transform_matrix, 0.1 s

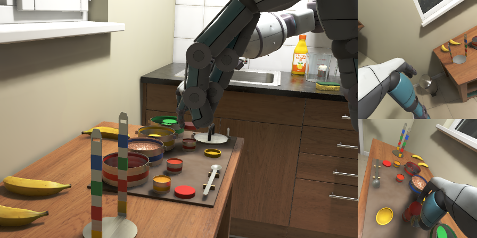R 638 -369 104, 0 0 -100, 74 67 0, 27, tips 21 26 153, 22 91 155, 9 55 79. L 502 499 364, 0 0 -100, -100 0 0, 119, tips 22 14 152, 30 -130 154, 6 -130 154. Base. Camera 564 862 447, 9 -96 -26, -99 -10 5
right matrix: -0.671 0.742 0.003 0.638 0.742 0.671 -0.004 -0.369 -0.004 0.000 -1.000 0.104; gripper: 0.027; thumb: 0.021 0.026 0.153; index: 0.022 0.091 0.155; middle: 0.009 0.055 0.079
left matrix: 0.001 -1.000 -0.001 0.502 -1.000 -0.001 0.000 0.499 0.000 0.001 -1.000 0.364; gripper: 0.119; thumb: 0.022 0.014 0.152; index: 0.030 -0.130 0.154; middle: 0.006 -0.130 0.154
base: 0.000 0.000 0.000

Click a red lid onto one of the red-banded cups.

right matrix: -0.670 0.743 0.002 0.637 0.742 0.670 -0.006 -0.369 -0.006 -0.002 -1.000 0.103; gripper: 0.012; thumb: 0.022 0.040 0.150; index: 0.024 0.077 0.152
